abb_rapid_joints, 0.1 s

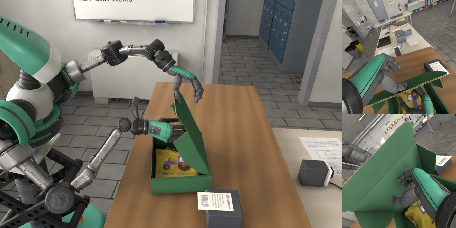R joints 49 13 -39 108 -12 -60 124, 654 16 1023, 67 72 -18, 73 -68 0, 45, tips 14 17 124, 20 77 126, 4 77 125, -13 78 122, -27 80 109. L joints 126 21 -91 71 80 -67 68, 677 1 1132, 15 -33 -93, -98 -14 -11, 44, tips 16 -17 124, 21 -76 125, 4 -77 125, -13 -77 122, -28 -79 109. Torso joints 179. Base. Camera 697 -926 1597, -8 87 -49, 100 9 1
T_ROB_R: MoveAbsJ [48.8,12.9,-38.8,108.1,-12.2,-59.8,123.9], vmax, fine, tool0;
T_ROB_R: g_MoveTo 45.2;
T_ROB_R: Set_thumb [14.5,16.9,124.4];
T_ROB_R: Set_index [20.2,77.1,125.6];
T_ROB_R: Set_middle [4.3,77.1,125.2];
T_ROB_R: Set_ring [-12.9,77.7,122.0];
T_ROB_R: Set_little [-27.5,79.9,108.8];
T_ROB_L: MoveAbsJ [126.4,20.7,-91.3,70.5,80.3,-66.8,68.4], vmax, fine, tool0;
T_ROB_L: g_MoveTo 44.5;
T_ROB_L: Set_thumb [16.1,-17.1,124.5];
T_ROB_L: Set_index [20.6,-76.5,125.0];
T_ROB_L: Set_middle [3.6,-76.8,125.4];
T_ROB_L: Set_ring [-12.7,-77.2,121.7];
T_ROB_L: Set_little [-27.8,-79.0,109.0];
Set_torso [178.9];
Set_base [0.0,0.0,0.0];

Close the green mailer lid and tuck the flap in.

T_ROB_R: MoveAbsJ [49.0,12.9,-38.8,107.9,-12.2,-59.6,123.8], vmax, fine, tool0;
T_ROB_R: g_MoveTo 47.9;
T_ROB_R: Set_thumb [14.6,16.8,124.4];
T_ROB_R: Set_index [21.5,81.3,126.0];
T_ROB_R: Set_middle [4.3,77.2,125.3];
T_ROB_R: Set_ring [-12.8,77.8,122.0];
T_ROB_R: Set_little [-27.5,80.0,108.8];
T_ROB_L: MoveAbsJ [125.2,20.1,-90.9,69.1,82.2,-68.2,67.4], vmax, fine, tool0;
T_ROB_L: g_MoveTo 50.7;
T_ROB_L: Set_thumb [15.5,-11.4,124.6];
T_ROB_L: Set_index [20.5,-76.7,125.0];
T_ROB_L: Set_middle [3.6,-76.7,125.3];
T_ROB_L: Set_little [-27.8,-78.9,108.9];
Set_base [-0.1,0.0,0.0];
